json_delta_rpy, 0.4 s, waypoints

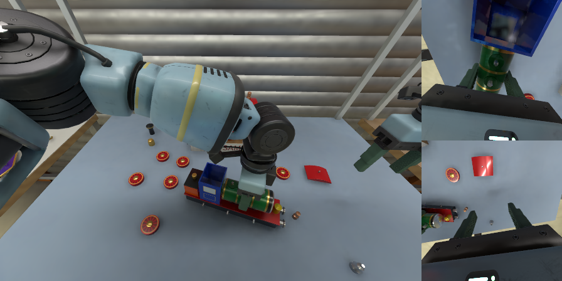R 442 -363 179, 0 1 -100, 0 -100 -1, 70. L 414 -78 79, -8 3 -100, 96 -27 -9, 54. Base. Camera 223 3 448, 73 3 -69, 4 -100 0

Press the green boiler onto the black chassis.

{"right": {"position": {"x": -0.1, "y": 0.0, "z": 0.5}, "grip": 0.64}, "left": {"position": {"x": 0.0, "y": 0.0, "z": 4.0}, "rotation": {"roll": 0.0, "pitch": -0.2, "yaw": 0.0}, "grip": 0.40}, "base": {"forward": -0.1, "left": 0.0, "turn_left": 0.0}}
